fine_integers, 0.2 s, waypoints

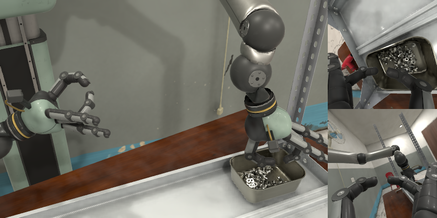R 410 81 985, 27 86 43, 94 -14 -32, 18, tips 0 -19 129, 23 99 132, 0 17 130, -23 102 130. L 652 403 813, 26 29 -92, -61 -68 -39, 15, tips 0 17 129, 23 -97 134, 0 -16 131, -23 -103 129. Camera 990 -105 1313, -72 44 -54, 53 85 0
40965,8120,98539,-11091,-5364,-13421,1836,0,-1861,12893,2303,9939,13202,0,1744,13004,-2303,10217,12952,65163,40288,81283,-25739,9845,-2050,1505,0,1712,12918,2303,-9716,13388,0,-1563,13081,-2303,-10256,12889

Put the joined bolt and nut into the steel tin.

40991,8100,98538,-11093,-5363,-13422,1857,0,-1849,12902,2303,10312,12846,0,1732,13011,-2303,10209,12961,64948,40045,85901,-25747,9835,-2000,1506,0,1776,12915,2303,-10142,12967,0,-1576,13074,-2303,-10201,12924
